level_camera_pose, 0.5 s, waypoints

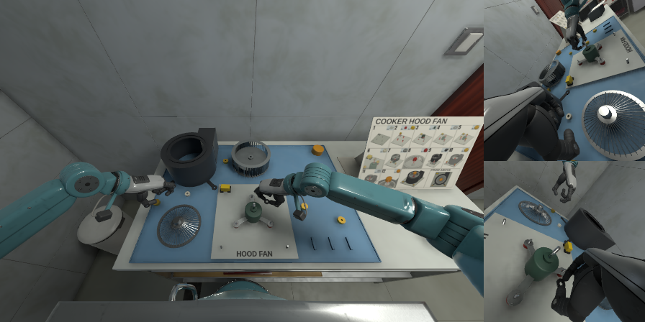R 92 535 277, 0 100 0, -84 0 54, 6, tips 18 32 107, 18 60 108, 6 44 64. L -274 501 266, 0 100 0, -78 0 -63, 16, tips 17 -25 107, 17 -69 108, 6 -44 74. Base. Head 0 49. Camera 1403, 0 75 66, 100 0 0
R523634319500600500416500554006t500500500i500500500m500500500 L432625317500600500422500437016t500500500i500500500m500500500 B500500500 E500500

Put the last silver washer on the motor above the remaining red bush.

R510639329500600500416500554000t499502499i501495498 Lt499499500m500500499 E499501
